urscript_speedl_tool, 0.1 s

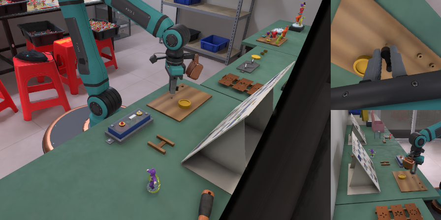R 61 515 899, 0 100 0, -22 0 97, 17. Camera 570, 4 57 82, 100 -6 0

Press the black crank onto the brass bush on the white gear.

speedl(in_tool([0.145, -0.107, -0.080, 0.01, -0.04, -0.65]), a=5)
rq_move(254)
